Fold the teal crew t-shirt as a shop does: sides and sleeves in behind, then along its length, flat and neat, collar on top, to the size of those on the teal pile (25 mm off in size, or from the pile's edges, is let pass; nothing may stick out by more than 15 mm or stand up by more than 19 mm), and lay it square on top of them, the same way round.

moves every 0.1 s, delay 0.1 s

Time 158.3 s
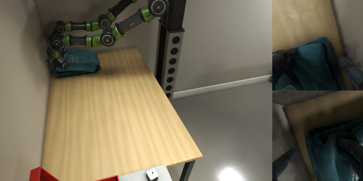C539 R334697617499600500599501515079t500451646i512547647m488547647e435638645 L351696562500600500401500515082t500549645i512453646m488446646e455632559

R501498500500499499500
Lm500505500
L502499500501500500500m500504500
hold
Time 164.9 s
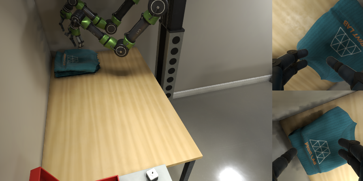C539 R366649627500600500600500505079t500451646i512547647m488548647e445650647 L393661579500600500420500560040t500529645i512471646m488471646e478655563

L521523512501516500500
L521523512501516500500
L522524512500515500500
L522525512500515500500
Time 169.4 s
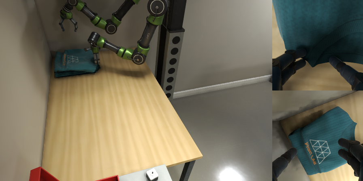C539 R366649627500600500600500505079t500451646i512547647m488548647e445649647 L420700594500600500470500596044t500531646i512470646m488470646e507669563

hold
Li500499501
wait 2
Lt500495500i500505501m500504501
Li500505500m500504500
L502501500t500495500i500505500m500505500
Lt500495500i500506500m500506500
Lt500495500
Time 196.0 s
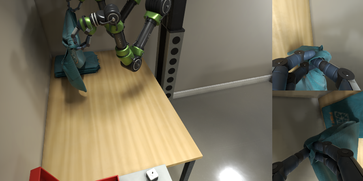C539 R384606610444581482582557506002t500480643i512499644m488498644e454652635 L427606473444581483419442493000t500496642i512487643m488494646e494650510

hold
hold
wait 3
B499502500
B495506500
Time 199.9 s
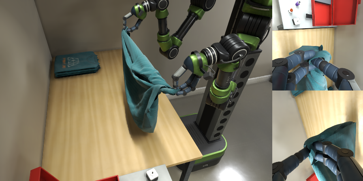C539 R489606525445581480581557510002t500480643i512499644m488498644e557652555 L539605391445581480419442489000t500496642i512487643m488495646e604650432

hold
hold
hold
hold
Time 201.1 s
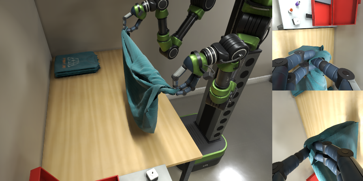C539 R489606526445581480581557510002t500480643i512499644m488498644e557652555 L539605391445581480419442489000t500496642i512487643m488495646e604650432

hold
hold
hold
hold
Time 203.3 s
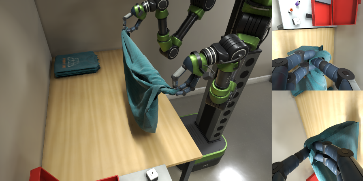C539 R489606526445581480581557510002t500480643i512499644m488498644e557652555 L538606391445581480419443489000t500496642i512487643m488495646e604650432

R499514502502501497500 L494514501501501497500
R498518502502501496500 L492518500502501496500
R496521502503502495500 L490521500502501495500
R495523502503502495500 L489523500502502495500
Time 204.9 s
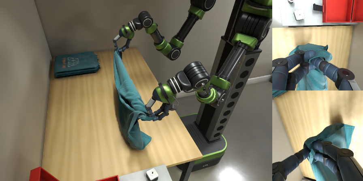C539 R474639523462592488590540516002t500480643i512499644m488499645e562658562 L517639386462592488410460484000t500496642i512488643m488495646e599653441

R475524494502498497500 L476524494501498497500
R473524494502499497500 L475524493501498497500
R471524493501499497500 L474524493501499497500
R470525492501499497500 L472523492501499497500
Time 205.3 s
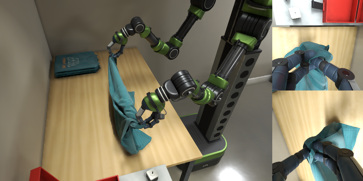C539 R464648520466594489592535518002t500480643i512499645m488499645e559656562 L508649384466593489408465481000t500496642i512488643m488495646e595651441

R469524491501499497500 L472524492501499497500
R468524491501499497500 L471523492501498497500
R468522491501499498500 L472522492501498497500
R470521492501499498500 L473519491501499497500
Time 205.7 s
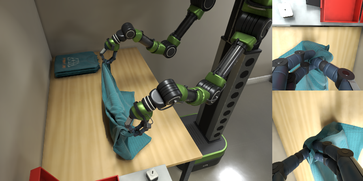C539 R453658517471595490593531520002t500480643i512499645m488499645e553651560 L497658380471595490407469480000t500496642i512488643m488495646e589646440

R474517493501499499500 L477516493501499498500
R478513494501499499500 L482513495
R485509496 L488509497500499499500m500527485
R491505498 L493505498
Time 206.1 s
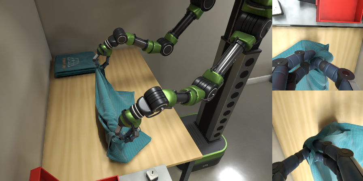C539 R444664514473596492594528522002t500480643i512499645m488499645e547646558 L489664378473596492406472478000t500496642i512488643m488495646e585641438

R496502500500500500500 L496501499
Lt500475481
hold
R501499501
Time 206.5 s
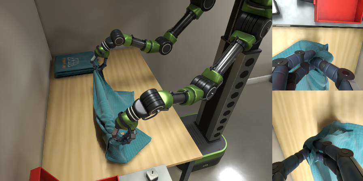C539 R442665513474596492594528522002t500480643i512499645m488499645e547645558 L487665377474596492406473478000t500496642i512488643m488495646e584640438

hold
hold
hold
L502499501
R502499502 L502498500
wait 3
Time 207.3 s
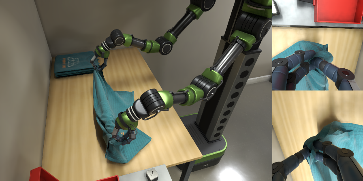C539 R442665513474596492594528522002t500480643i512499645m488499645e547646558 L488665377474596491406473478000t500496642i512488643m488495646e584640438

hold
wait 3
B501501500
B507501500
L501499501 B518500500
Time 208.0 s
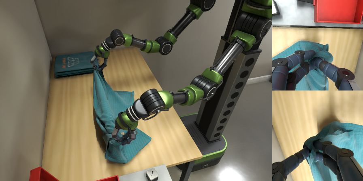C539 R442665513473596492594528522002t500480643i512499645m488499645e546646558 L487665376474596491406473478000t500496642i512488643m488495646e583640437

B529500500
B537500500
B542500499
B543500499
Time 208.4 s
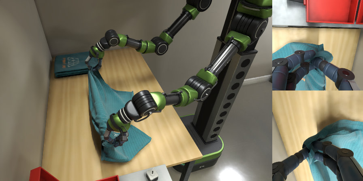C539 R429665509474596492594528522002t500480643i512499645m488499645e531645553 L475665372474596491406473478000t500496642i512488643m488495646e568640433

R503497502 B541501500
B535501500
B526500500
B516500500
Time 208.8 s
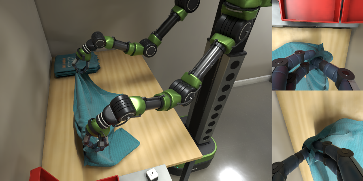C539 R414666504474596492594527522002t500480643i512499645m488499645e520646549 L459665368474596491406473478000t500496642i512488643m488495646e557640429

hold
hold
hold
hold
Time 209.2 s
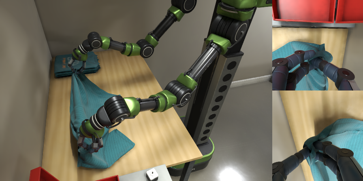C539 R411665503474596492594528522002t500480643i512499645m488499645e516646548 L456665367474596491406473478000t500496642i512488643m488495646e553641427

hold
hold
hold
hold
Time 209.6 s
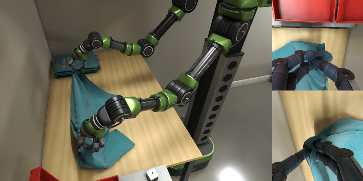C539 R411665503474596492594528522002t500480643i512499645m488499645e516645548 L456665366474596492406473478000t500496642i512488643m488495646e553640427

hold
hold
hold
hold
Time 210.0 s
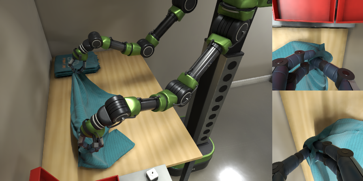C539 R411665503473596492594528522002t500480643i512499645m488499645e516646548 L456665367474596491406473478000t500496642i512488643m488495646e553640427

hold
hold
hold
hold
hold
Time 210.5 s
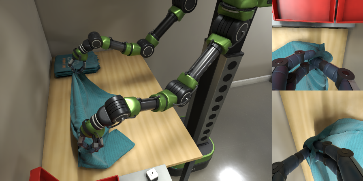C539 R411665503474596492594528522002t500480643i512499645m488499645e516646548 L456665367474596491406473478000t500496642i512488643m488495646e553640427

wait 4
R501501501 L501500501
R501503502 L501503502
R500508502 L501508502
R499513502 L501512502
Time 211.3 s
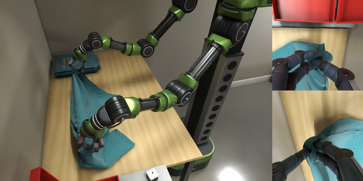C539 R411666503473596492594528522002t500480643i512499645m488499645e516646548 L456666367474596491406473478000t500496642i512488643m488495646e553640427

R498519502 L501518501500499499500
R498523502500500500500 L500523501
R497527502 L500527501
R497530502500499499500 L500529502500499500500
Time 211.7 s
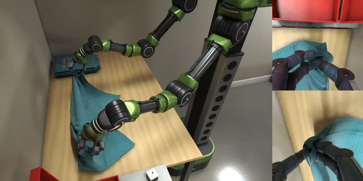C539 R410673503474596492594527522002t500480643i512499645m488499645e517647549 L456673367475596491406474477000t500496642i512488643m488495646e554642428

R496531502 L500530502
R496531502 L500531502501499500500
R496531502501500500500 L500531502
R497532502501500499500 L500532501500499499500
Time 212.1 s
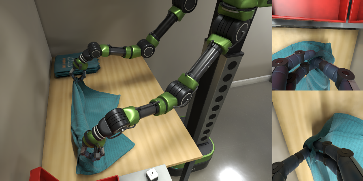C539 R409683503475596492594526523002t500480643i512499645m488499645e517647549 L456683367475597492406474476000t500496642i512488643m488495646e554643429

R497532502 L500532501500499499500
R497531502 L500531502
R497529502 L500529502
R497527502500499500500 L500526502500499500500
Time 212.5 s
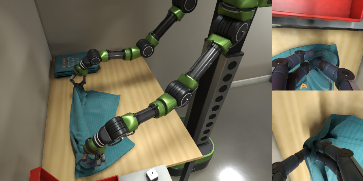C539 R407696504476597493594525523002t500480643i512499645m488499645e515646549 L455696367476597492406475475000t500496642i512488643m488495646e554642429

R498523502 L500522501
R499518502 L500517501
R500512502500500500500 L501512501
R500507501 L501507502
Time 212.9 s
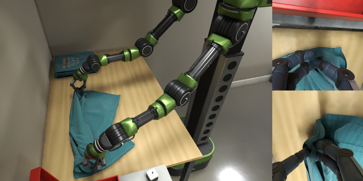C539 R406704504476597493594525524002t500480643i512499645m488499645e514644549 L455704367477597492407475474000t500496642i512488643m488495646e553641428

R500503501 L501502502500500500500
hold
hold
hold
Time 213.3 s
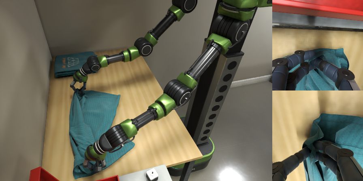C539 R405706504476597493594525524002t500480643i512499645m488499645e513644549 L455706367477597492407475474000t500496642i512488643m488495646e552640428

hold
hold
hold
L501498502
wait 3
R500497502 L500497502
R499496503 L499494502
R497492504499501501500 L496489503500500501500
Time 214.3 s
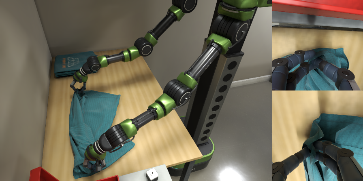C539 R405706504476597493594525524002t500480643i512499645m488499645e513644549 L454705367477597492406475474000t500496642i512488643m488495646e552640428

R495490506499501502500 L493484504500500503500
R491487508498501503500 L489480507499500504500
R488485510498501504500 L486477509499500505500
R485484513497502505500 L483477512498500505500
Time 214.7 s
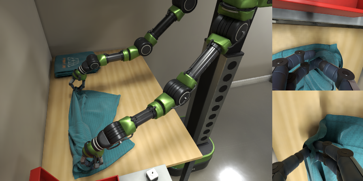C539 R402702506473596491593528522002t500480643i512499645m488499645e513643550 L450699369473596492408471475000t500496642i512488643m488496646e552641430

R484486515497503506500 L482478514498500505500
R483490517497503506500 L480483516498499506500
R483493517498502506500 L480488517498499506500
R482496519498502507500 L479493519498500507500
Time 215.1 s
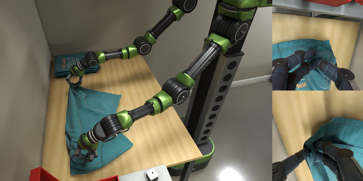C539 R396698510468594489592534519002t500480643i512499645m488499645e512643552 L444694373467594490410466475000t500496642i512488643m488496646e550641432

R482499520497502507500 L479497521498500507500
R481502521496502507500 L478500523498500507500
R481504522496502507500 L478502525498500507500
R481505523497502507500 L478505525498500507500
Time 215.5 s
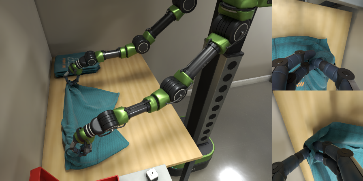C539 R388699518459590486589543515002t500480643i512499644m488498645e508641555 L435693381459590487413457476000t500496642i512488643m488496646e548641436

R483507522497502506500 L480507525498500506500
R486507520498502505500 L483508522498500505500
R489506516498502504500 L487507519498500505500
R493505513499502503500 L492505514
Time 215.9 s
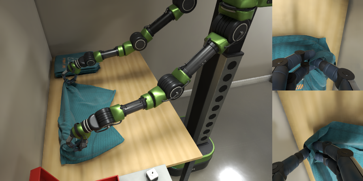C539 R382702524453587485587549512002t500480643i512499644m488498645e504637557 L427696389453587485416451477000t500496642i512488643m488496646e545640440

R496502508499501502500 L495503510
hold
L501499502500500501500
R503497503500500501500 L502498501
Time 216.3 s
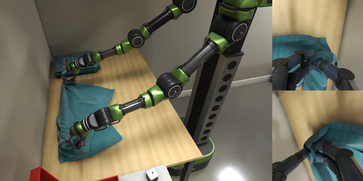C539 R380703526452586485586550511002t500480643i512499644m488498645e501633558 L426698391452586485417450477000t500496642i512488643m488496646e544640441

hold
hold
R504497502
hold
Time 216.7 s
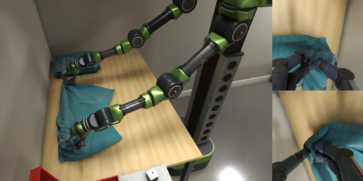C539 R380703526451586485586550511002t500480643i512499644m488498645e501633558 L426698391451586485417449477000t500496642i512488643m488496646e544640441

hold
Lm500527484
hold
hold
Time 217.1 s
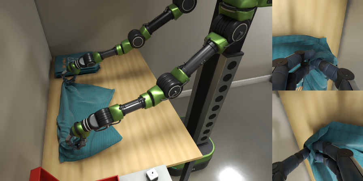C539 R380703526451586485586550511002t500480643i512499644m488498645e501634558 L426698391451586485417449477000t500496642i512488643m488496647e544640441

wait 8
Rt500521491i500489493m500489493
R503497503499501499500t500502499i500514501m500514501
R503497504t500484502i500529503m500536503
R504497505t500479502i500536502m500534502
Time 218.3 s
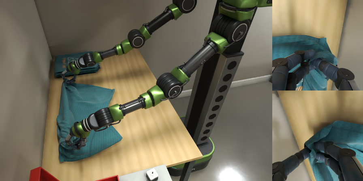C539 R380703526452586484586550510007t500481643i512505645m488505645e501634558 L426698391451586485417449477000t500496642i512488643m488496647e544640441

R504497505t500479502i500531501m500531500
R505497505500501499500t500490500i500517499m500515499
R505495506t500497500
R506491508500501498500i500502500
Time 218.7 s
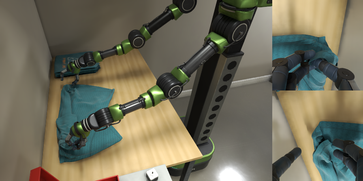C539 R381703528453587485587549509063t500459645i512539646m488539646e502635559 L426698391451586485417449477000t500496642i512488643m488496647e544640441

R508486511500501498500
R510482513500502498500
R512479514500502498500
R515478514500501498500
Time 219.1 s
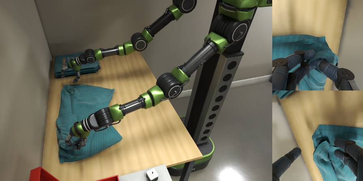C539 R383698532454588486588547507063t500459645i512540647m488539646e508642561 L426698391451586485417449477000t500496642i512488643m488496647e544640441

R516479513500501497500
R518483511500502496500
R519487509500502495500
R521489507501502494500
